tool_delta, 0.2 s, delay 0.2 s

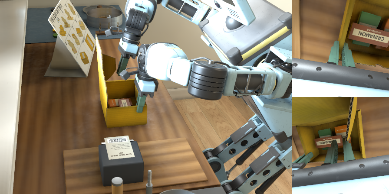R -81 681 1436, -28 94 -20, -24 14 96, 14. L -6 752 1290, -17 98 -3, -21 0 98, 9. Base. Camera 823, 1 48 88, 100 -2 0

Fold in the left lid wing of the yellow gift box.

R465517489492487500506 L499500507500499501498 B500500500
